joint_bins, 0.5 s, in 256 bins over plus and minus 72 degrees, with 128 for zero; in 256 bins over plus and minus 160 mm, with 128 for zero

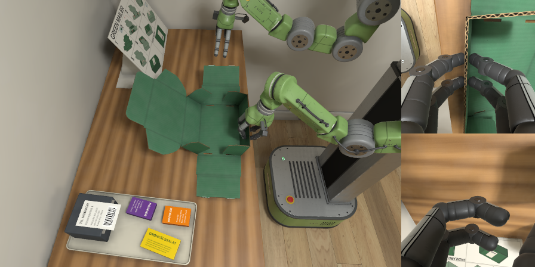R joints 14 6 74 44 109 153 9, 562 -347 134, 14 -14 -98, 3 99 -14, 63, tips 18 25 94, 18 104 128, -18 104 128, -18 22 98. L joints -17 -30 77 76 121 141 -41, 469 95 60, 25 0 -97, 97 -2 25, 2, tips 18 8 146, 18 -10 146, -18 -10 146, -18 8 145. Torso joints 612. Base. Camera 625 635 867, 1 -55 -83, -100 -2 0

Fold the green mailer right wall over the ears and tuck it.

128 128 128 128 128 128 128 127 128 128 128 128 128 128 128 128 128 128 128 128 128 127 126 132 129 126 130 65 128 140 129 128 117 129 128 117 129 128 140 129 128 128 128 128
